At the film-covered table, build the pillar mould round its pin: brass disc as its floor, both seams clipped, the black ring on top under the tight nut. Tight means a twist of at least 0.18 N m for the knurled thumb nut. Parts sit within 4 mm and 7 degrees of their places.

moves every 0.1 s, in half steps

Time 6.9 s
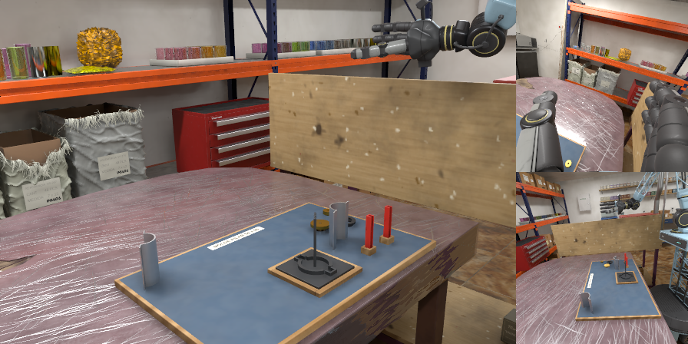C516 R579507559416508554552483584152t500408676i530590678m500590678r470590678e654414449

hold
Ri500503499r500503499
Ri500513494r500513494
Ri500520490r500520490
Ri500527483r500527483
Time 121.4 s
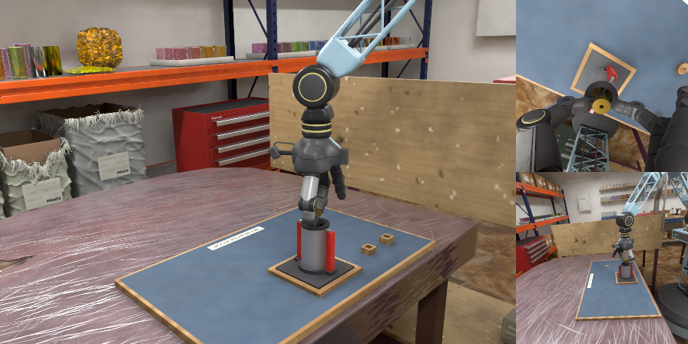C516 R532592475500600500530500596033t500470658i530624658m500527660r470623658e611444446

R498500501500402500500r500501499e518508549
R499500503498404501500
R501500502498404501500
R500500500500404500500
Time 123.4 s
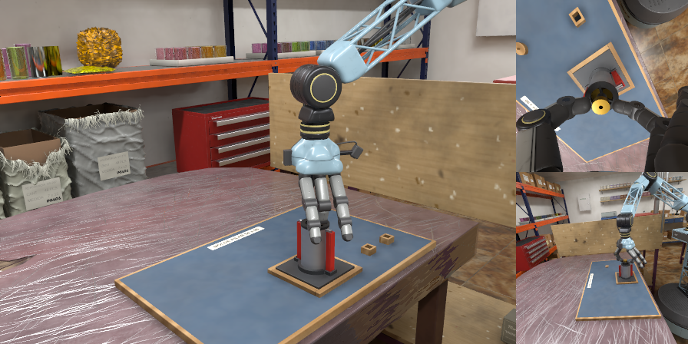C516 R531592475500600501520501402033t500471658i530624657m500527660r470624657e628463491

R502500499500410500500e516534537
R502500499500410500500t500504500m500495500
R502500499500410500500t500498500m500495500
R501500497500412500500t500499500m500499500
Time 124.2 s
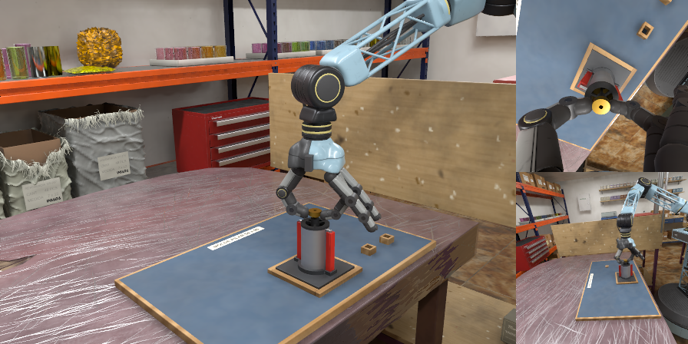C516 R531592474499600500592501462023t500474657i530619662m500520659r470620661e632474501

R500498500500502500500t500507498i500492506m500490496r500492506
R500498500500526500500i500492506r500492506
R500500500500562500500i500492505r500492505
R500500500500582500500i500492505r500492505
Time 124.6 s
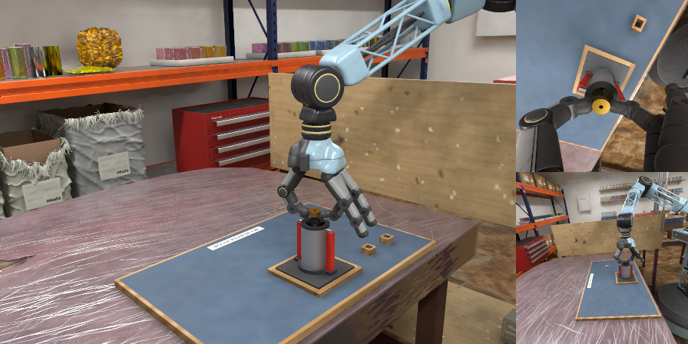C516 R531592474499600501582501442022t500475658i530610669m500520659r470610668e631471499

R500498500500588500500i500492505r500492505e488470471
R500500500500590500500i500492505r500492505
R498500501500592500500i500493504r500492504
R500498500500592500500
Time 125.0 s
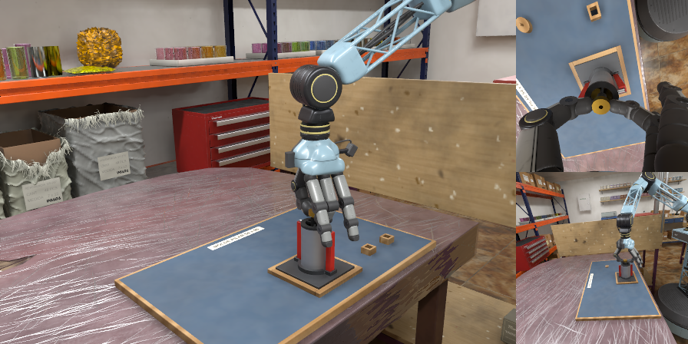C516 R530592475500600501528501404022t500475658i530600674m500520659r470600674e628464492

R500500500500592500500e487472464
R501500502500594500500r500497501
R501500502500594500500
R501498502500594500500
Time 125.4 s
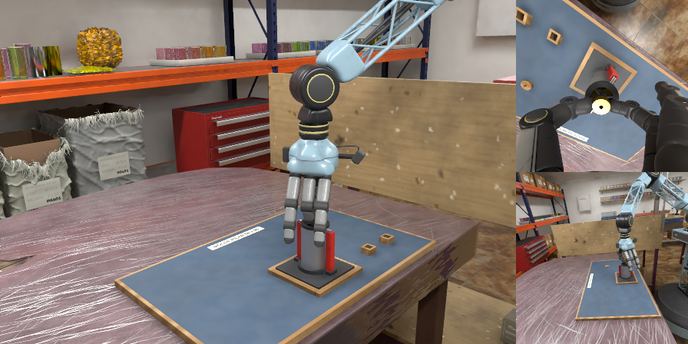C516 R530592475501600501459501409022t500475658i530598675m500520659r470595676e625458483

R501500502500594500500e487476464
R502500499500594500500
R502500499500594500500
R503500501500596500500
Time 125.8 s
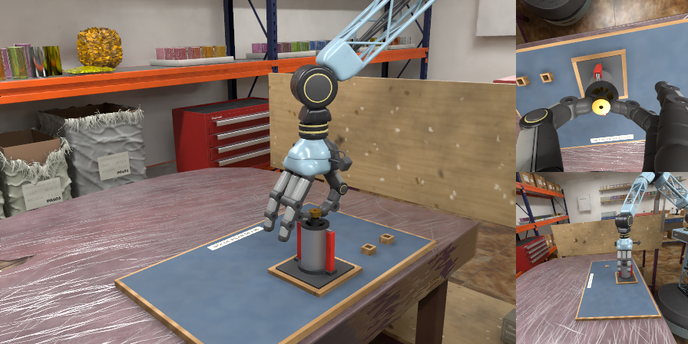C516 R530592475501600500409501458022t500475658i530598675m500520659r470595676e622453475

R503500501500596500500e486482461
R502498499502596499500
R502500499502598499500
R502500499500598500500e486484462
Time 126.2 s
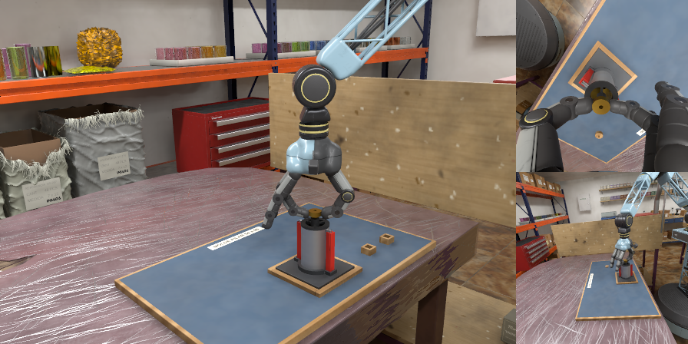C516 R531592476501600500404501529022t500475658i530598675m500520659r470595676e618449466

R502500499500598500500
R504500498500598500500
R503500497500596500500
R501500497500596500500
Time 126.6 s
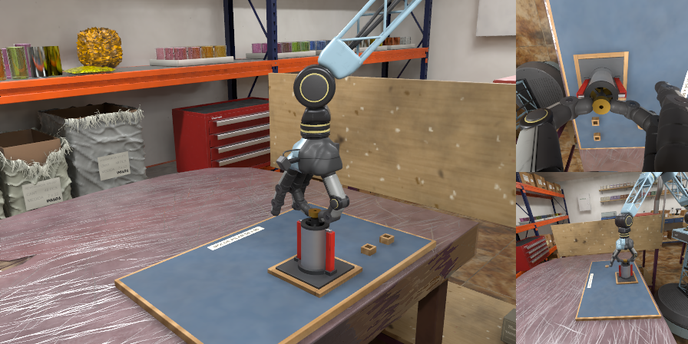C516 R531592476500600499449501586022t500475658i530598675m500520660r470595676e615446457

R501500497502598499500e486490461
R501500497502598499500
R501500497500596500500
R501500497500596500500
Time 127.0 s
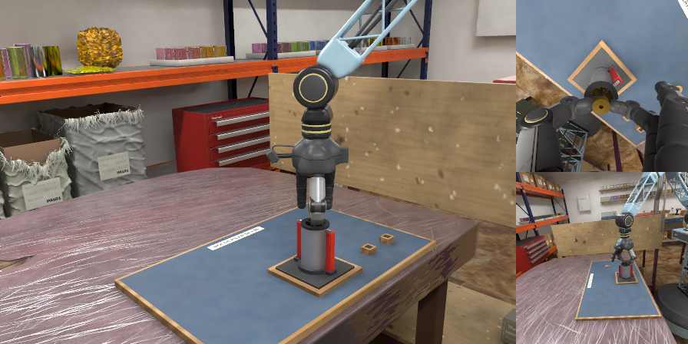C516 R532592475500600499520501598022t500475658i530598675m500520660r470595676e612444449

R501500497500598500500
R501500497502598499500
R499500498502596499500t500504498i500499500m500493497
R499500498500596500500t500501499i500499500m500498499e486500461
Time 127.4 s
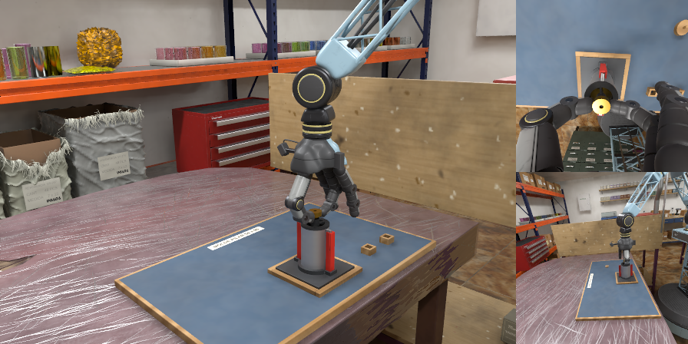C516 R532592475500600499580501560022t500475658i530598675m500520660r470595676e608444439

R499500498500598500500t500499500i500501500m500500501
R499500498502598499500i500501500m500501500
R499500498502598499500t500499500
R499500498500566500500m500501499
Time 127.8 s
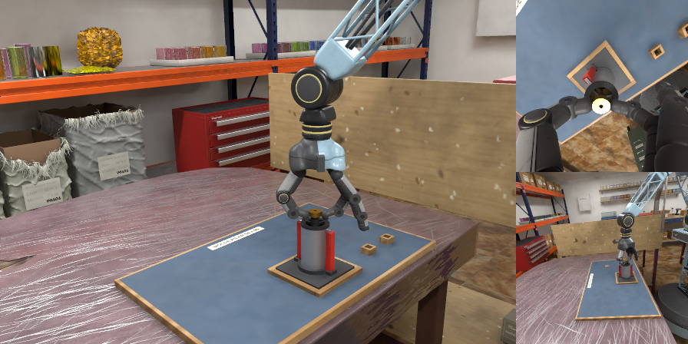C516 R531592474499600500599501490025t500473658i530599675m500522660r470595676e604444429

R501500502500490500500t500496500m500503500e504498509
R502500504500428500500t500495500m500504500e516496539
R502500504500404500500t500496500i500503498r500504498
R503498501500402500500t500499500i500514492m500503500r500515492
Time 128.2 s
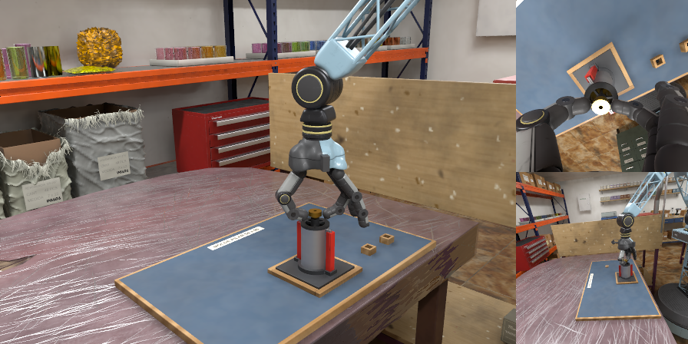C516 R531592475499600500597501524032t500469658i530599675m500525660r470596676e606444434

R502498499500402500500t500501500i500520487r500517491
R502498504500402500500i500518487r500516490
R500500504500402500500r500514490
R501500502498402501500i500509492r500512491e521502550
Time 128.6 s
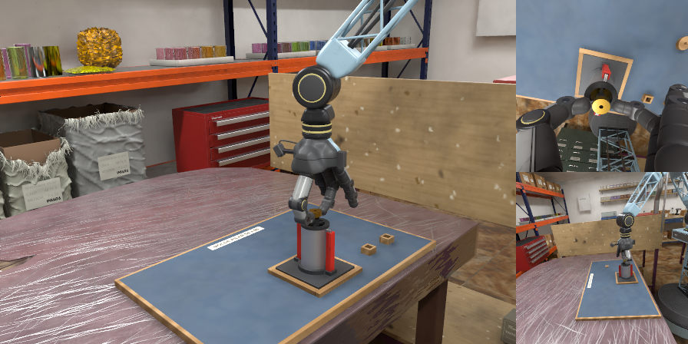C516 R532592475500600500556500583034t500470658i530616664m500527660r470616664e610444443

R501498502498404501500r500508493
R500498504500404500500r500504496
R498500501500404500500i500503497r500502498
R498500501500402500500i500503497e518510547
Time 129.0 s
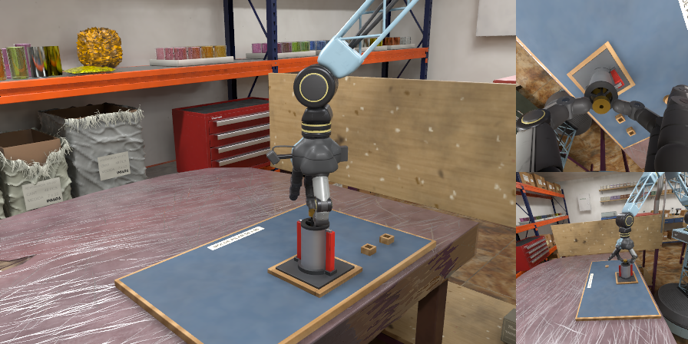C516 R531592475500600500486500599033t500470658i530619662m500527660r470624657e613445452

R499500503500402500500i500503497
R499500503499404498500i500507494
R499500498499404498500
R500500500498404501500i500507493
